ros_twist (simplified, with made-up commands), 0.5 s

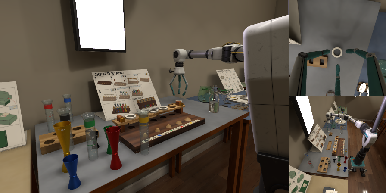R 662 -523 72, 0 0 -100, -50 -87 0, 64, tips 0 -38 199, 33 19 199, -33 19 199. Base. Camera 4 455 308, 71 -67 -21, -69 -72 -3

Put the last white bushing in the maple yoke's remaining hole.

twist: {linear: {x: -0.007, y: 0.006, z: -0.081}, angular: {x: 0.00, y: 0.00, z: 0.00}}
gripper: {position: 0.064}
thumb: {thumb_x: 0.000, thumb_y: 0.000, thumb_z: 0.000}
index: {index_x: 0.000, index_y: 0.000, index_z: 0.000}
middle: {middle_x: 0.000, middle_y: 0.000, middle_z: 0.000}
cmd_vel: {linear: {x: 0.000, y: 0.000}, angular: {z: 0.000}}
